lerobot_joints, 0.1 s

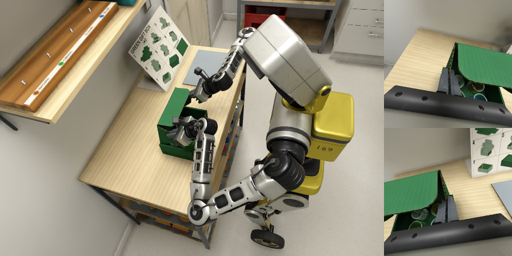R joints 76 43 -85 129 26 -87 84, 485 -124 1034, 80 1 -59, 2 -100 1, 2. L joints 52 31 -60 126 13 -97 64, 488 93 1034, 81 -2 -59, -4 -100 -1, 2. Torso joints 448. Base. Camera 120 565 1892, 28 -50 -82, -94 -31 -13
{"right_j1.pos": 76.3, "right_j2.pos": 43.2, "right_j3.pos": -85.3, "right_j4.pos": 129.2, "right_j5.pos": 25.9, "right_j6.pos": -87.3, "right_j7.pos": 84.4, "right_grip.pos": 2, "left_j1.pos": 51.6, "left_j2.pos": 30.5, "left_j3.pos": -60.0, "left_j4.pos": 126.3, "left_j5.pos": 13.3, "left_j6.pos": -96.8, "left_j7.pos": 64.1, "left_grip.pos": 2, "t1.pos": 448.5, "forward.pos": 0.0, "left.pos": 0.0, "turn_left.pos": 0.0}

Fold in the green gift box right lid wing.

{"right_j1.pos": 70.2, "right_j2.pos": 40.0, "right_j3.pos": -93.7, "right_j4.pos": 132.1, "right_j5.pos": 2.6, "right_j6.pos": -94.7, "right_j7.pos": 95.1, "right_grip.pos": 0, "left_j1.pos": 45.7, "left_j2.pos": 30.9, "left_j3.pos": -69.7, "left_j4.pos": 129.4, "left_j5.pos": -8.9, "left_j6.pos": -95.2, "left_j7.pos": 73.3, "left_grip.pos": 0, "t1.pos": 448.5, "forward.pos": 0.0, "left.pos": 0.0, "turn_left.pos": 0.0}
